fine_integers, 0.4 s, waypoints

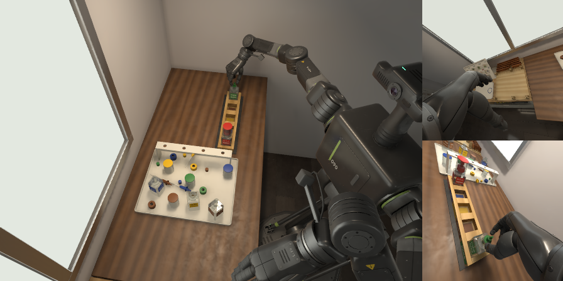R 162 -764 136, 3 7 -100, 94 33 6, 11, tips 15 28 124, 15 65 125, 7 44 66, -10 41 59, -22 41 53. L 478 233 561, 0 0 -100, -100 0 0, 96, tips 15 12 123, 21 -106 124, 4 -106 125, -13 -107 122, -28 -104 102. Base. Camera 618 339 1154, -17 -59 -79, -96 28 0
16214,-76391,13641,-18052,-25496,-1255,1148,1527,2796,12430,1490,6521,12544,674,4367,6637,-975,4145,5929,-2225,4086,5345,47798,23346,56061,-22202,22207,89,9600,1504,1202,12308,2109,-10566,12424,398,-10619,12530,-1254,-10691,12154,-2814,-10437,10222,0,0,0

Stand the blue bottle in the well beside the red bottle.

15448,-73380,15327,-18027,-25576,-1323,1160,1530,2804,12419,1472,6577,12545,579,4379,7302,-973,4059,6457,-2097,3895,5805,47784,23411,56050,-22215,22221,21,9600,1504,1202,12308,2109,-10566,12423,398,-10619,12530,-1254,-10691,12154,-2814,-10437,10222,30,-1,4
